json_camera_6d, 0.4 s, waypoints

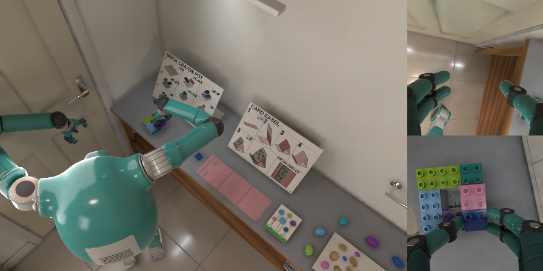R -235 -83 1751, -17 32 93, 80 -51 32, 26, tips 0 -21 144, 12 21 146, -12 22 146. L -621 -14 1563, 0 22 98, 55 -81 18, 66, tips 0 43 146, 12 -41 146, -12 -41 146. Base. Camera 2281, 2 -52 -85
{"right": {"position": [-0.235, -0.083, 1.751], "rotation": [-0.582, -0.796, 0.167, 0.795, -0.514, 0.322], "gripper": 0.026, "thumb": [0.000, -0.021, 0.144], "index": [0.012, 0.021, 0.146], "middle": [-0.012, 0.022, 0.146]}, "left": {"position": [-0.621, -0.014, 1.563], "rotation": [-0.834, -0.537, 0.125, 0.552, -0.814, 0.182], "gripper": 0.066, "thumb": [0.000, 0.043, 0.146], "index": [0.012, -0.041, 0.146], "middle": [-0.012, -0.041, 0.146]}, "base": [0.000, 0.000, 0.000]}

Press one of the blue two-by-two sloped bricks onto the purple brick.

{"right": {"position": [-0.235, -0.079, 1.755], "rotation": [-0.586, -0.791, 0.175, 0.795, -0.519, 0.314], "gripper": 0.011, "thumb": [0.000, -0.010, 0.141], "index": [0.012, 0.012, 0.144], "middle": [-0.012, 0.013, 0.143]}, "left": {"position": [-0.621, -0.015, 1.564], "rotation": [-0.834, -0.538, 0.124, 0.552, -0.814, 0.183], "gripper": 0.066, "thumb": [0.000, 0.043, 0.146], "index": [0.012, -0.041, 0.146], "middle": [-0.012, -0.041, 0.146]}, "base": [0.000, 0.000, 0.000]}
